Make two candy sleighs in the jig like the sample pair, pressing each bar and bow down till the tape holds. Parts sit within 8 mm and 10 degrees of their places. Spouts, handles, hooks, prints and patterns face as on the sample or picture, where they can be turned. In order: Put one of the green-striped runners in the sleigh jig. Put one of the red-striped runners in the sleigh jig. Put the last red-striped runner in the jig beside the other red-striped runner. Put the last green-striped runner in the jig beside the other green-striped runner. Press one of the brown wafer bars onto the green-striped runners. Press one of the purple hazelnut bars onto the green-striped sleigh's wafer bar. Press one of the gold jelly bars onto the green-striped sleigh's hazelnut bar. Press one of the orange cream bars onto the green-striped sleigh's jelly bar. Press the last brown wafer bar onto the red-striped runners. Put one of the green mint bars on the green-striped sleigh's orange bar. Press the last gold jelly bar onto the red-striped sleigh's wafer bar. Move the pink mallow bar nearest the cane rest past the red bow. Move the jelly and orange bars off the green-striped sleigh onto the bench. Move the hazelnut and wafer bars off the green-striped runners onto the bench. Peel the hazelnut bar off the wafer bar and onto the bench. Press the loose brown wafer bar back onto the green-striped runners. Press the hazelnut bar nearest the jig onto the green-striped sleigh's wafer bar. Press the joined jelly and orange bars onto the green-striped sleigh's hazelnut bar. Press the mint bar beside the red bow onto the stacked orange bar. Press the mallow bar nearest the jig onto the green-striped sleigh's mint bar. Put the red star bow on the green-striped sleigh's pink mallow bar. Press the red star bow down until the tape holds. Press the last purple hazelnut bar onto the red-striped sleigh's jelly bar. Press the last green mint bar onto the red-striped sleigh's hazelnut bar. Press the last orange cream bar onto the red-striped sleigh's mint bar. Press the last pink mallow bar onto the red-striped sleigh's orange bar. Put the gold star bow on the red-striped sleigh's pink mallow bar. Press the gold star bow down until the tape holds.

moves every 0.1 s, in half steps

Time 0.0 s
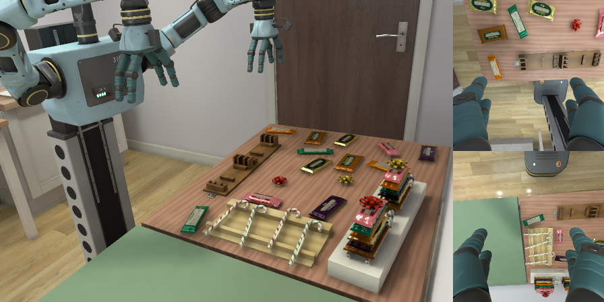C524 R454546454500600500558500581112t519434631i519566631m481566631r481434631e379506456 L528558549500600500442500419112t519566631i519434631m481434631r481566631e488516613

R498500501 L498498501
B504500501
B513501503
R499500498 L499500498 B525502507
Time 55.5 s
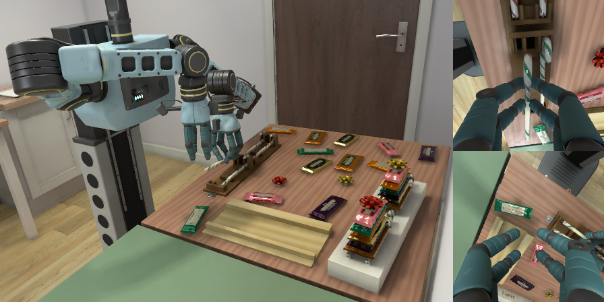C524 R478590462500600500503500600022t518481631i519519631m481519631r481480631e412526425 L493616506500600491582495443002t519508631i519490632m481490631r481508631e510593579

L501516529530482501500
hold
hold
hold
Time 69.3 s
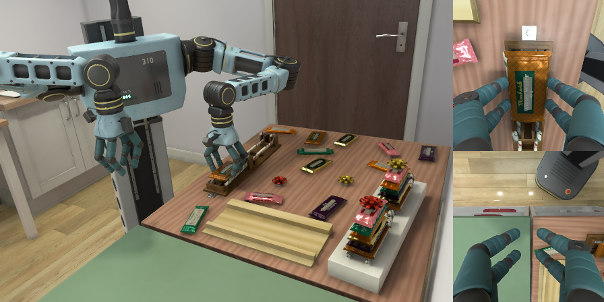C524 R432590450500600500553500585022t518481631i519519631m481519631r481480631e356526451 L491621497500600500415500553050t518532631i519466631m481466631r481532631e542568554

L500514503
L500512503500502500500
hold
hold
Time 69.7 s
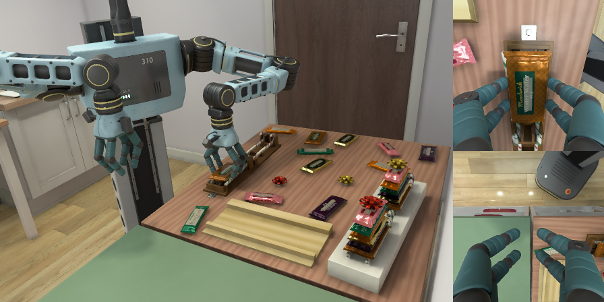C524 R432590451500600500553500585022t518481631i519519631m481519631r481480631e356526451 L491621497501600499415501553050t518532630i519466631m481466631r481532631e542568555

hold
Lt500496500i500507499m500507499r500494499
Lt500499500i500499500m500499500r500499500
L501506502t500502500i500498500m500498500r500502500
L501502502t500504500i500496500m500496500r500504500
L498496501t500507500i500494500m500494500r500506500
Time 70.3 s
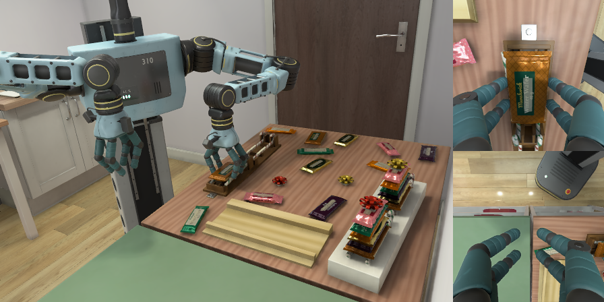C524 R432590450500600500553500585022t518481631i519519631m481519631r481480631e356526451 L492622497500600499416501553054t518534631i519464630m481464631r481535631e542568555

L500486500500498500500i500494501
L505464497500490500500i500495501m500498500
L517444490500476500500i500499500
L544446471500446500500i500501500
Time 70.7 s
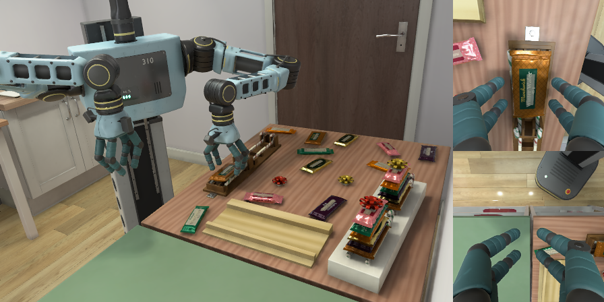C524 R432590450500600500553500585022t518481631i519519631m481519631r481480631e356526451 L493617497500600500413501549065t518540631i519458631m481460631r481539631e542566555

L571460452500418500500i500502500
L587482443500396500500
L590498441500388500500
L587506443500384500500
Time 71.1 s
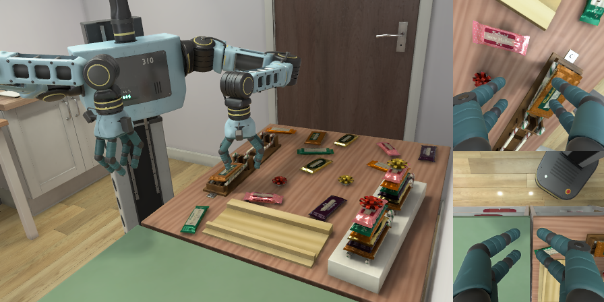C524 R432590450500600500553500585022t518481631i519519631m481519631r481480631e356526451 L505613488500600500400500499064t518540631i519460631m481460631r481539631e543565554

L584512445499382498500e497500485
L579514446499382498500e495500479
L578514447498382497500
L576514448499382498500
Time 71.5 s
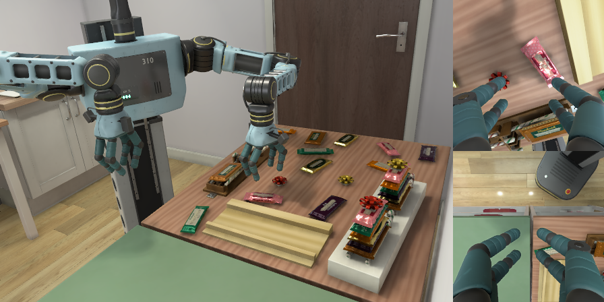C524 R432590450500600500553500585022t518481631i519519631m481519631r481480631e356526451 L517615479499600500418500443063t518540631i519460631m481460631r481539631e542565551

L577514450499382498500
L577516450499382498500
L577516450499382498500
L581518448498382497500
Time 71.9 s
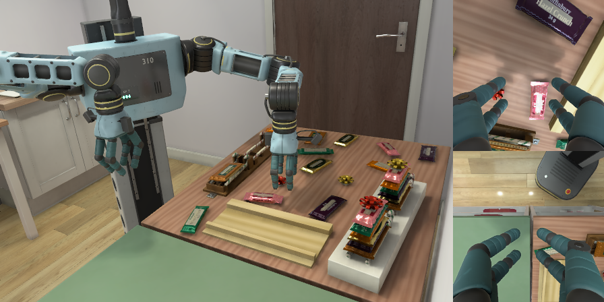C524 R432590450500600500553500585022t518481631i519519631m481519631r481480631e356526451 L532617469499600501480500402063t518540631i519460631m481461631r481539631e540566545

L583518444498382497500
L588522440498384497500
L588524440499388498500
L581528448499404498500
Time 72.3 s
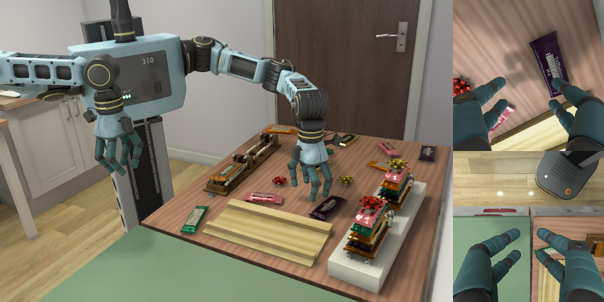C524 R432590450500600500553500585022t518481631i519519631m481519631r481480631e356526451 L544620461499600500538500408063t518540631i519460631m481461631r481539631e535566535

L563526458500424497500
L540518474499454496500
hold
hold
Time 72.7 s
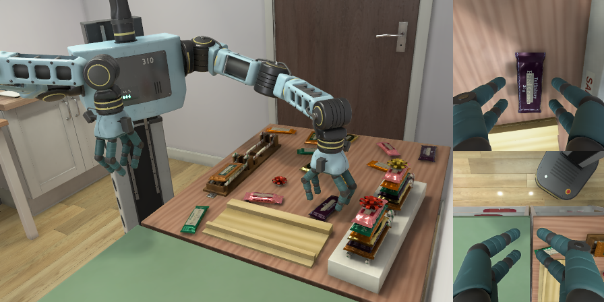C524 R432590450500600500553500585022t518481631i519519631m481519631r481480631e356526451 L555624453500600500573501431063t518540631i519460631m481461631r481539631e529565526

hold
hold
hold
L498516501t500495500i500505500m500505500r500495500
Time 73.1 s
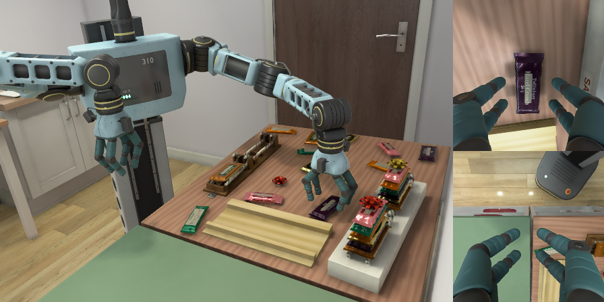C524 R432590450500600500553500585022t518481631i519519631m481519631r481480631e356526451 L555625453501600500573499432063t518540631i519460631m481461631r481539631e529565526

L498528501
L498532501t500495500i500505500m500505500r500495500
L498522501t500495500i500505500m500505500r500495500
Lt500495500i500505500m500505500r500495500
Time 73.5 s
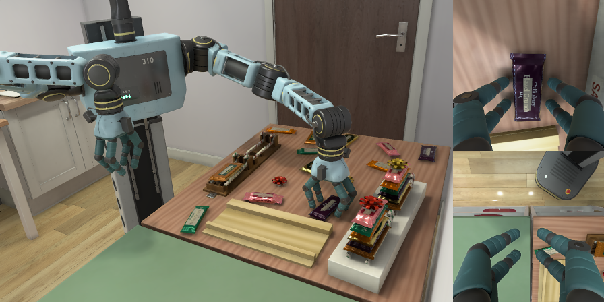C524 R432590450500600500553500585022t518481631i519519631m481519631r481480631e356526451 L555629453500600500573500431052t518533631i519465631m481466631r481534631e528567525

Lt500495500i500505500m500505500r500495500
Lt500495500i500505500m500505500r500495500
Lt500496500i500505500m500505500r500495500
Lt500495500i500505500m500505500r500495500
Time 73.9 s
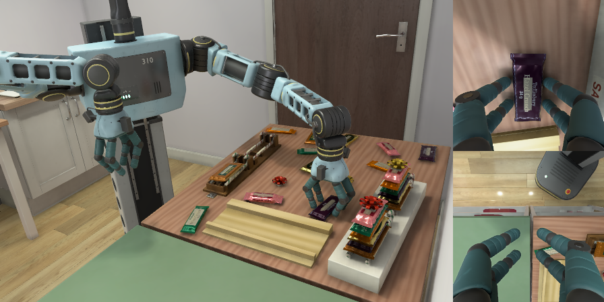C524 R432590450500600500553500585022t518481631i519519631m481519631r481480631e356526451 L555629453500600500573500431044t518528631i519468631m481470631r481529631e527567525

L500504503t500496500i500505500m500505500r500495500
Lt500496500i500499500m500501500r500495500
Lt500499500i500503500m500503500r500498500
Lt500496499i500508498m500508498r500493498
L500504503500500500500t500493498i500514497m500514497r500488497
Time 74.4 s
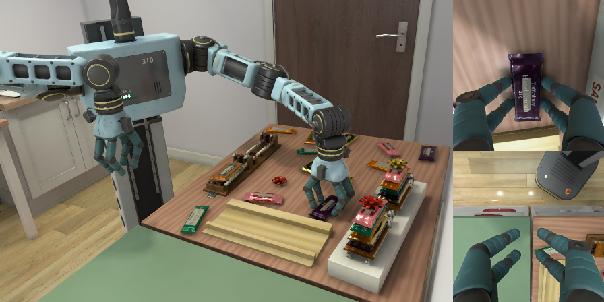C524 R432590451500600500553500585022t518481631i519519631m481519631r481480631e356526451 L555629453500600500573500431041t518525631i519469631m481470631r481527631e528567525

L500500503t500492498i500515497m500515497r500487497
L498490504
L488470511i500513498
L472450520500498500500r500487497
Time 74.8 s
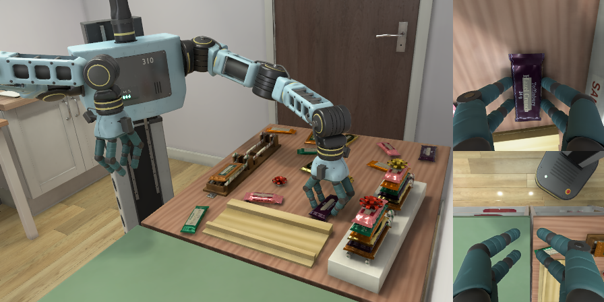C524 R432590450500600500553500585022t518481631i519519631m481519631r481480631e356526451 L554628453500600500573500431038t518525631i519471631m481472631r481526631e529567526

L437444542500496500500
L401452568500492500500
L378462587501490502500
L366468595501488502500
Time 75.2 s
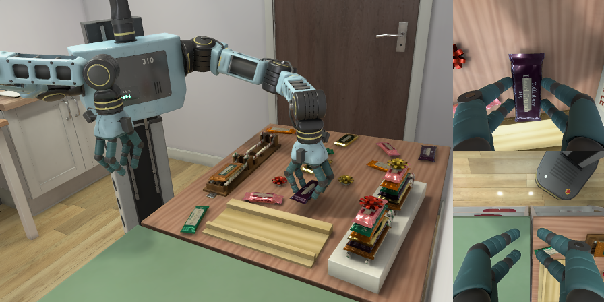C524 R432590451500600500553500585022t518481631i519519631m481519631r481480631e356526451 L541620462501600499575498434038t518525631i519471631m481472631r481526631e537568539

L365472596501488502500
L364472595502486503500
L364474595502486503500
L364476595502486503500
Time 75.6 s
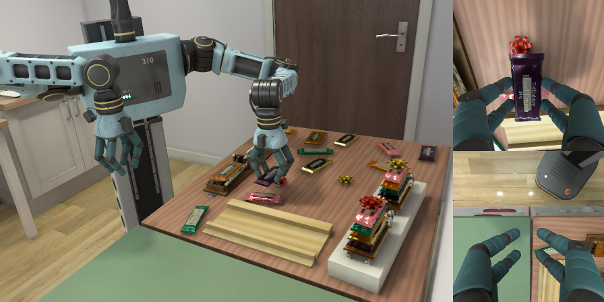C524 R432590450500600500553500585022t518481631i519519631m481519631r481480631e356526451 L520615478502600499580498440038t518525631i519471631m481472631r481526631e541569551

L364480595502488503500
L367484592502488503500
L386494578
L411502561502494503500
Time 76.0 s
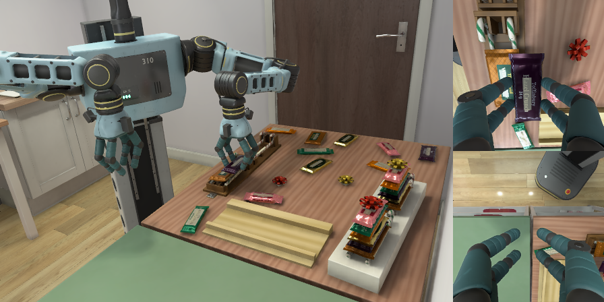C524 R432590451500600500553500585022t518481631i519519631m481519631r481480631e356526451 L498613493501600499584498446038t518525631i519471631m481472631r481526631e541570555

L445504539
L472504520
hold
L497500502
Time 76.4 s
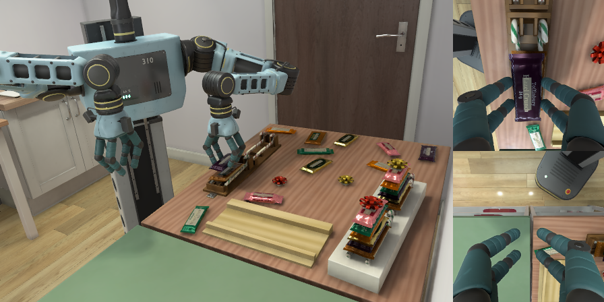C524 R432590450500600500553500585022t518481631i519519631m481519631r481480631e356526451 L492613497500600500585500447038t518525631i519471631m481472631r481526631e541572554

hold
hold
L498512501500502500500
L498524501500504500500
L498528501
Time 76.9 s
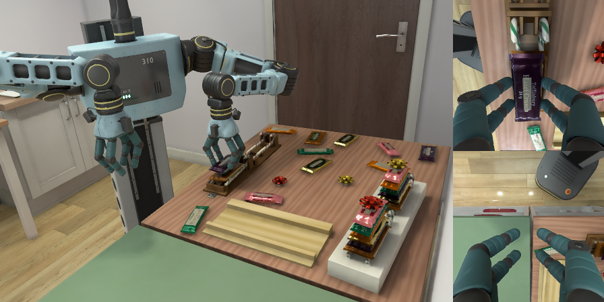C524 R432590450500600500553500585022t518481631i519519631m481519631r481480631e356526451 L491615497500600500584500446038t518525631i519471631m481472631r481526631e541572554

L500524503
L500518503
L500514503
hold
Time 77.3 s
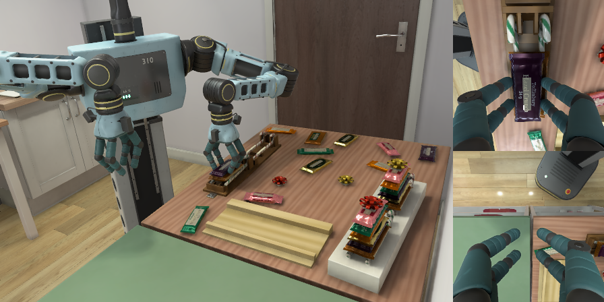C524 R432590451500600500553500585022t518481631i519519631m481519631r481480631e356526451 L491618497500600499584500445038t518525631i519471631m481472631r481526631e540573555

hold
hold
Lt500496499i500506499m500507499r500494499
Lt500501500i500501500m500501500r500501500
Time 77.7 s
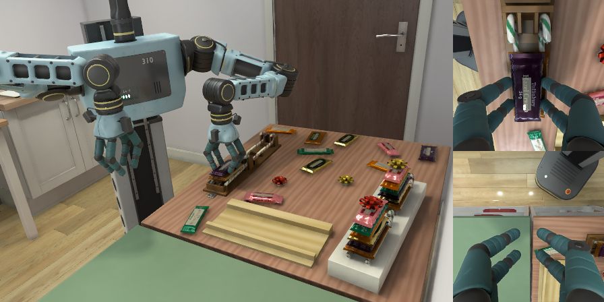C524 R432590451500600500553500585022t518481631i519519631m481519631r481480631e356526451 L491618497501600499584499445038t518525631i519470631m481471631r481526631e540573555

L498506501t500502500i500498500m500498500r500502500
Lt500504500i500496500m500496500r500505500
Lt500511501i500491500m500491500r500511501
Lt500513501m500491500r500513501
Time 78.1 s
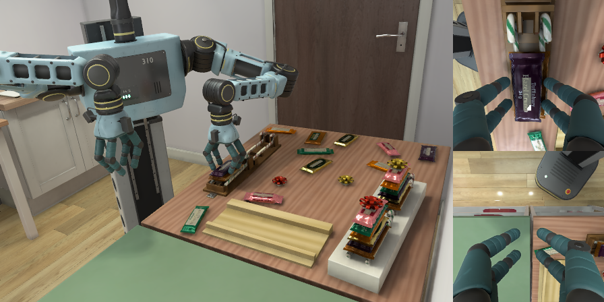C524 R432590450500600500553500585022t518481631i519519631m481519631r481480631e356526451 L491619497500600499584499445051t518532631i519465631m481466631r481531630e540574555

Lt500513500i500496500m500495500r500514501
Lt500505500m500499500
Lt500499500r500501500
Li500501500r500498500
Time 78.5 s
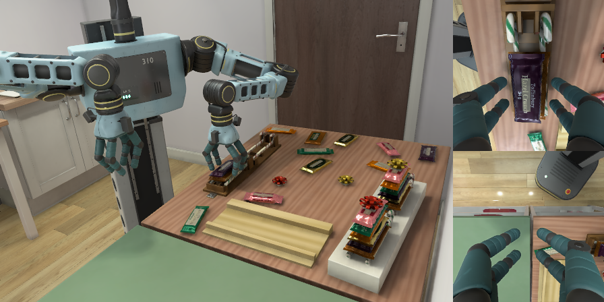C524 R432590450500600500553500585022t518481631i519519631m481519631r481480631e356526451 L491619497500600500584500445060t518539631i519462631m481463631r481540631e540574555

L501494502r500497500
L501490502
L506474501r500498500
L512452499500502500500
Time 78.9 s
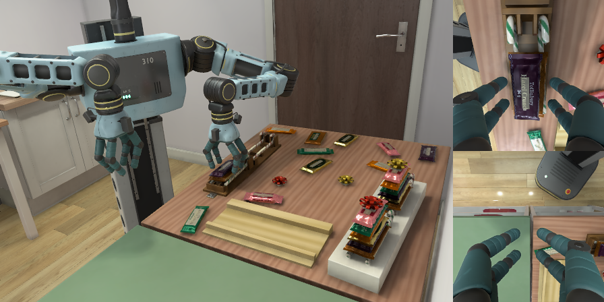C524 R432590450500600500553500585022t518481631i519519631m481519631r481480631e356526451 L492617497500600500584500445058t518537631i519463631m481463631r481538631e541573555

L540442504500506500500r500499500
L584452514500508500500
L620472527500512500500
L641494540500514500500
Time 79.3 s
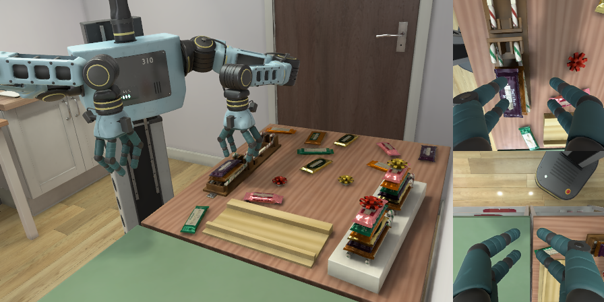C524 R432590450500600500553500585022t518481631i519519631m481519631r481480631e356526451 L506610499499600500581500441058t518537631i519463631m481463631r481537631e543567563

L646508543500518497500
L649516541500518497500
L649520536500518497500
L650524535500518497500
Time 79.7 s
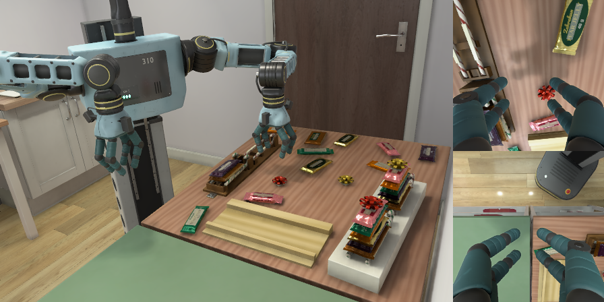C524 R432590451500600500553500585022t518481631i519519631m481519631r481480631e356526451 L531612505499600500574500433058t518537631i519463631m481463631r481537631e544560579

L648532535500518497500
L645542534499516498500
L625552531499514498500
L595558523500510497500
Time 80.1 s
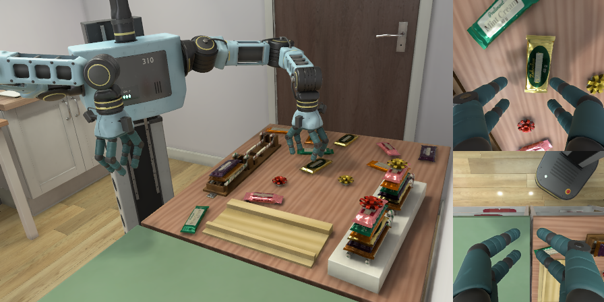C524 R432590451500600500553500585022t518481631i519519631m481519631r481480631e356526451 L554619510499600500568500427058t518537631i519463631m481463631r481537631e543557586

L558550515500508497500
L527530507
hold
hold
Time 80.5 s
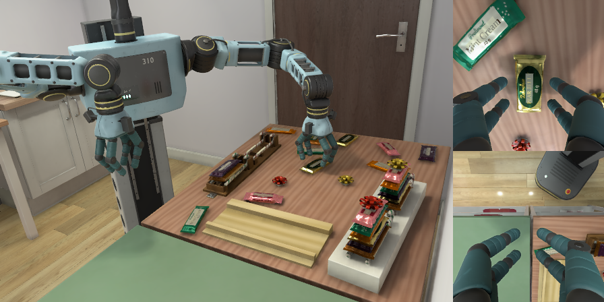C524 R433590451500600500553500585022t518481631i519519631m481519631r481480631e356526451 L560624512500600500566500425058t518537631i519463631m481463631r481537631e543558586

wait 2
L497500500
hold
L496500498
hold
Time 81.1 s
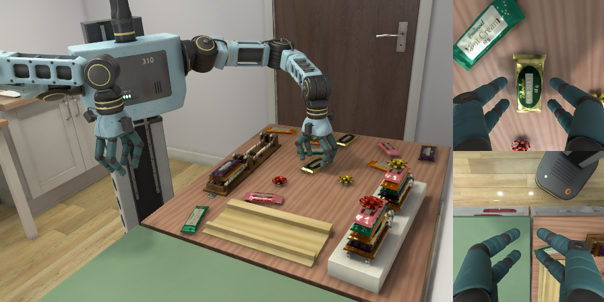C524 R432590451500600500553500585022t518481631i519519631m481519631r481480631e356526451 L560625511500600500566500425058t518537631i519463631m481463631r481537631e543558586

hold
L497498500
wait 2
L498516501t500495500i500505500m500505500r500495500
L498532501500498500500
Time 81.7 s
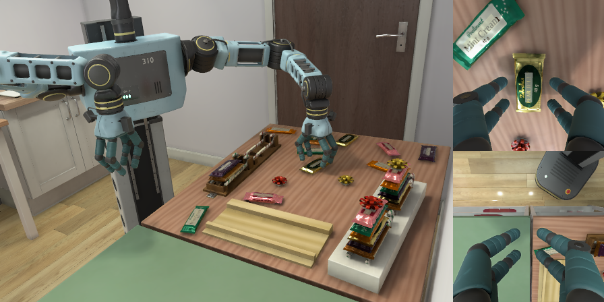C524 R432590451500600500553500585022t518481631i519519631m481519631r481480631e356526451 L560625511500600500566500425057t518536631i519463631m481463631r481537631e543559585

L498532501t500495500i500505500m500505500r500495500
Lt500495500i500505500m500505500r500495500
L498506501t500495500i500505500m500505500r500495500
Lt500495500i500505500m500505500r500495500
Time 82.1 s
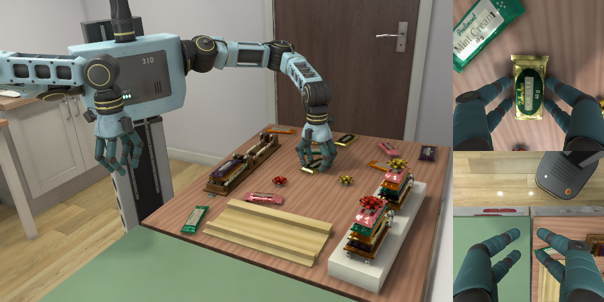C524 R432590451500600500553500585022t518481631i519519631m481519631r481480631e356526451 L560629511500600500567500425046t518531631i519468631m481468631r481531631e543560585

Lt500495500i500505500m500505500r500495500
Lt500495500i500505500m500505500r500495500
Lt500499500i500502500m500502500r500499500
Lt500496499i500507499m500507499r500494499
Lt500493498i500513497m500513497r500489497
L498502501t500491497i500516496m500516496r500486496
L498498501
